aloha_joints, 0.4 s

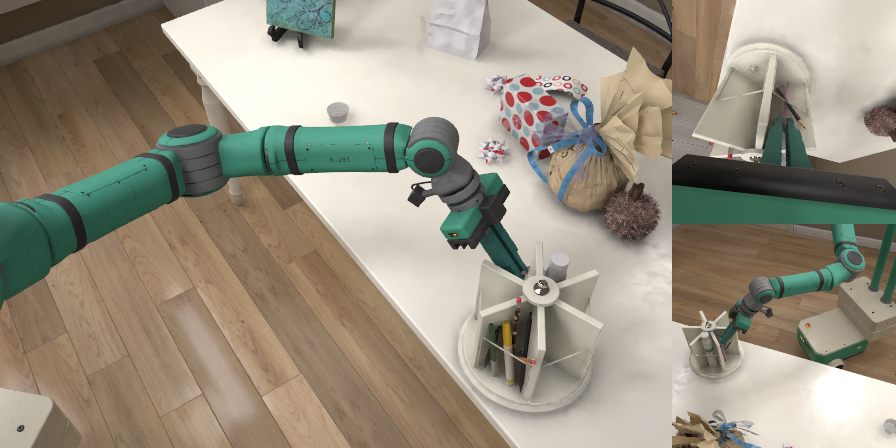R joints -75 70 76 78 -78 -64 24, 741 389 161, 57 -16 -81, 34 94 6, 7. Camera 664 -338 1099, -20 63 -75, 97 23 -7
[-1.311, 1.217, 1.325, 1.368, -1.356, -1.122, 0.418, 0.05]

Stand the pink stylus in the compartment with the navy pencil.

[-1.309, 1.215, 1.325, 1.366, -1.355, -1.121, 0.419, 0.17]
